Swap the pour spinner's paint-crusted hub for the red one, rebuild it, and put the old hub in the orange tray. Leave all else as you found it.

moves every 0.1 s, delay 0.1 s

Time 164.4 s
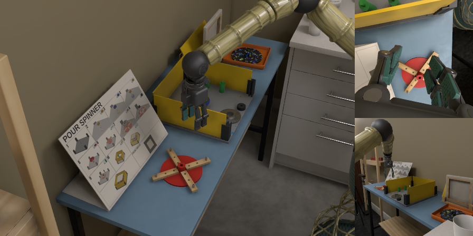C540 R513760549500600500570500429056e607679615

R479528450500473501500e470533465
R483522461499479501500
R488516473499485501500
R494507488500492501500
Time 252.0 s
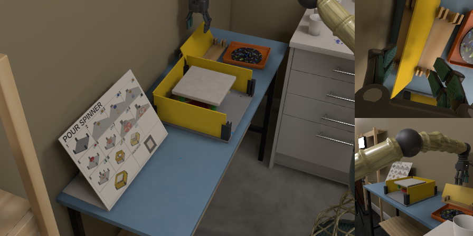C540 R527758723499600500591501458074e636696672

R500524499500501500500
R501514498500501500460
R505503497500500500460
R510498495500500500460
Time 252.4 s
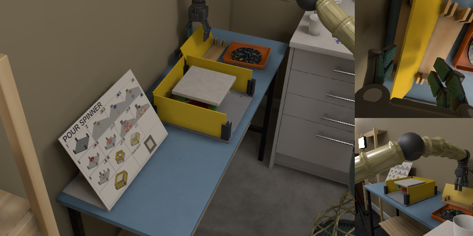C540 R527769722499600500590501457062e637698675

R513495494500500500473
R513495494
R508497496
hold
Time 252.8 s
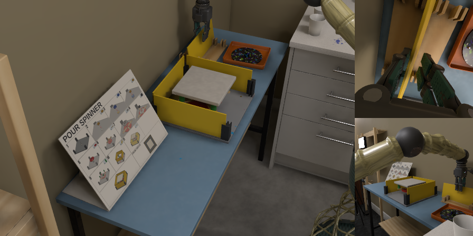C540 R531768720499600500591501457024e642695676

hold
R499499499500500500476
hold
hold
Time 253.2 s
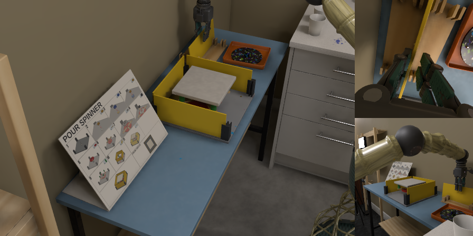C540 R532768720499600500591501458012e643694677

hold
hold
hold
R500491499
R501482499
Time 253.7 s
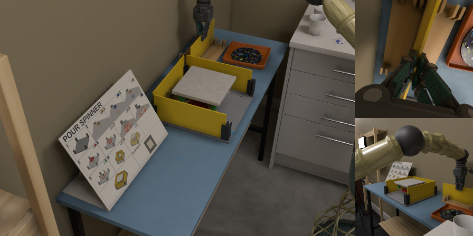C540 R532768720499600500591501458004e643694676

R501469499
R500460499
R500455498
R501456495
